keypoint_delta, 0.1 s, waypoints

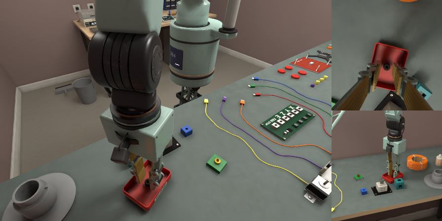R -57 442 238, 0 100 0, -89 0 45, 32. Camera 487, -1 64 77, 100 1 0

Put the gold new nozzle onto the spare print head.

R512470504508500497493500502
